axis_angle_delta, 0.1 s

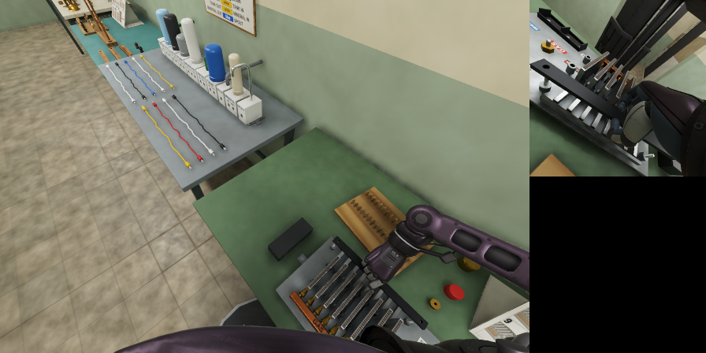R 246 -274 68, -8 2 -100, -68 73 7, 8, tips 14 25 91, 15 53 91, 5 38 53, -8 34 48, -17 32 46. Base. Camera 124 1 656, 59 4 -80, 6 -100 0

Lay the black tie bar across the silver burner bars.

position: 0.0 0.0 -0.8; rotation: -0.12 -0.54 -0.83 0.2; gripper: 0.0; thumb: 0.2 0.7 -0.4; index: 0.1 -0.8 -0.4; middle: 0.0 0.0 0.0; ring: 0.0 0.0 0.0; little: 0.1 0.0 0.0
base: 0.0 0.0 0.0
